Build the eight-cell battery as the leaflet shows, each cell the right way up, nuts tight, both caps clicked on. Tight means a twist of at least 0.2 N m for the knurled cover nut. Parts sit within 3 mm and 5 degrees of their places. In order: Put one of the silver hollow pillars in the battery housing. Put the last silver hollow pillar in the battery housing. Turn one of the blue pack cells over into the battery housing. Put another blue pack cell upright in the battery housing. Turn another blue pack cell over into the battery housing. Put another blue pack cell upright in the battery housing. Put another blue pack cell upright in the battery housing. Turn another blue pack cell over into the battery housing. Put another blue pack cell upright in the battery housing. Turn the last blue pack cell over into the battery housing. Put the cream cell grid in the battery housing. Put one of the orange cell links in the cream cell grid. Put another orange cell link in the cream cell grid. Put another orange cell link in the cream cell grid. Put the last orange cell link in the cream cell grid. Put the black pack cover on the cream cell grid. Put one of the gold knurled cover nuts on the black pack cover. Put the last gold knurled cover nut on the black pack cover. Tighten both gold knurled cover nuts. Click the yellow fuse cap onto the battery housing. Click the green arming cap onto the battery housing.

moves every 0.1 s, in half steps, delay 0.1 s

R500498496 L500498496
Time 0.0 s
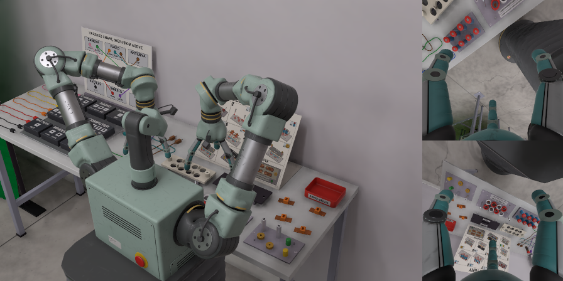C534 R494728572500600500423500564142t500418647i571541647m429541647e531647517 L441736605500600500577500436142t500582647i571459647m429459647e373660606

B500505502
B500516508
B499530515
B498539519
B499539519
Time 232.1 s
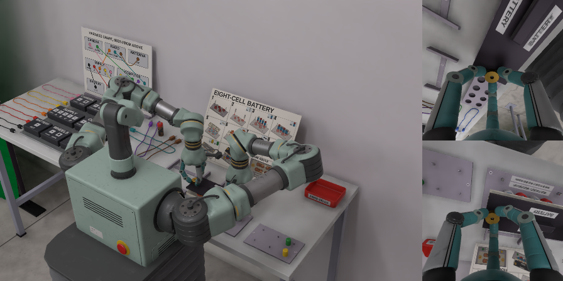C534 R516788597500600500440500580019t500483645i516504646m485512646e559713543 L476788626500600500537500407023t500519646i518489646m483490647e413707649

L498498498500546500500i475514485
L498498498500548500500t500481490i475515484m526515483
L498498498500548500500m526514482
L498498498500548500500m527512482
L498498498500550500500i478517484m527510483
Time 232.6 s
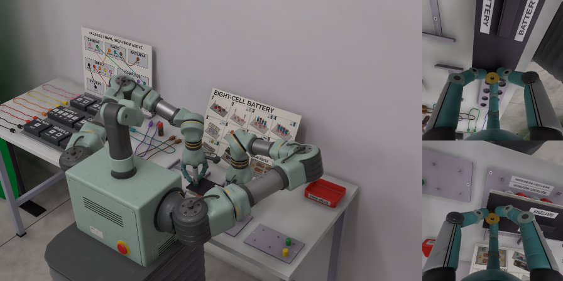C534 R516788597500600500440500580019t500483645i516504646m485512646e559713543 L477788626500600500507500400019t500517645i513487645m483494645e414706648

L498498498500550500500t500485492i482517487m524507487
L498498498502550500500t500489495i488515491m519502491
L500496498502548500500i488517491m521501491
L500496498500548500500t500487493i486520488m523501488
L500498498500548500500t500485492i484522486m526502486
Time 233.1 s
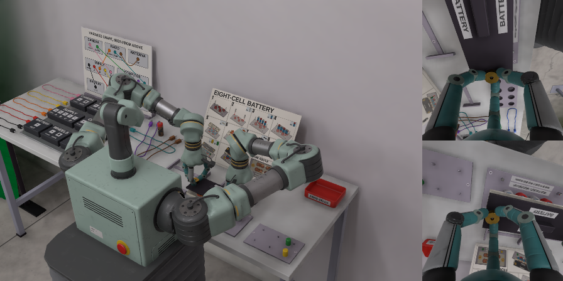C534 R516788597500600500440500580019t500483645i515504646m485512646e559713543 L476788625500600500473500404019t500516645i511484645m483497645e414704648

L500496498500550500500t500484492i484524486m527501486
L500496498500548500500i484525486m528500486
L500496498500534500500
Li485526486m528499486
hold
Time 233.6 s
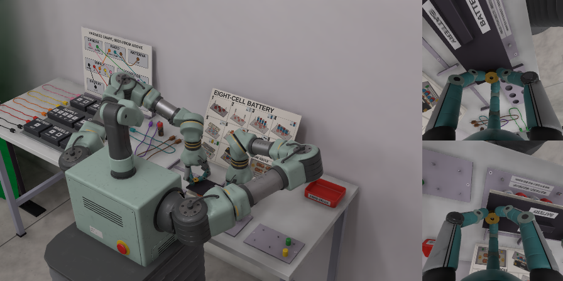C534 R516788597500600500440500580019t500483645i515504646m485512646e559713543 L476788626500600500446500416019t500516645i511484645m484497645e415703647

Li487527486m528497487
hold
Lt499485492i488528486m528495487
hold
hold
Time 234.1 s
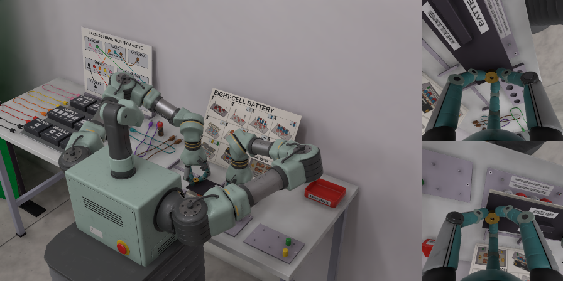C534 R516788597500600500440500580019t500483645i515505646m485511646e559713543 L476788626500600500444500417019t500516645i512485645m484496645e415703647

hold
Lt499485492i487529485m528495487
R502498500500498500500t501507497i489500495m509490495 L502498496500500500500t500492496i490512493m513502494
R502498500500492500500t500501500i500499500m501500500 L502498496500494500500t500499500i499500500m500501500
R502498500500470500500t500498500i501501500m499501500 L502498496500472500500t500501500i501499500m499499500
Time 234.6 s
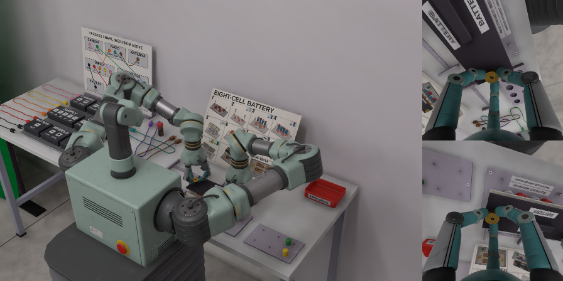C534 R516788597500600500439500579020t500482645i516504646m485512646e559713543 L476788626500600500445500417019t500517645i512485645m484496645e414703647

R502498498500434500500t500497500i502502500m497501500 L500498496500436500500t500503500i503499500m499498500
R500498498500402500500t500497500i501503500m496501500 L500498498500406500500m499498500
R500498498500384500500t500498500 L498498498500388500500m500499499
R498498498500378500500 L498498498502382500500
R498498498500376500500t500501499i501499499 L498498498502380500500
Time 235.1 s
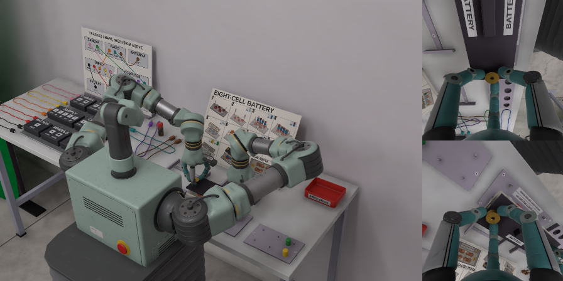C534 R516788597500600500407500537027t500479646i519508646m481513646e558710544 L477788626500600500493500400026t500520645i515484645m480494646e414705648

R498498498500374500500e489474509 L498498498500400500500
R500498498500374500500t500501500 L498498498500436500500
R500498498500374500500 Lt500501501i502501501m499498501
R498498498500376500500 L498498498t500502501i503502501m499497501
R498498498500396500500 Li503502501
